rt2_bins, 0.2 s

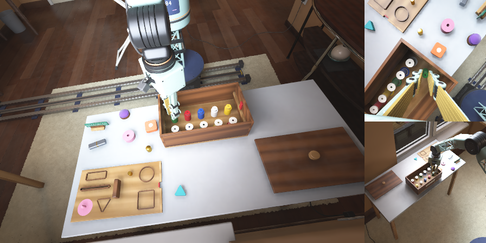R 949 -68 814, -1 0 -100, -88 -48 1, 20. Camera 1353 -27 1363, -54 -2 -84, 13 99 -10

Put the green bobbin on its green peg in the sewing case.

0 128 128 125 128 128 128 238
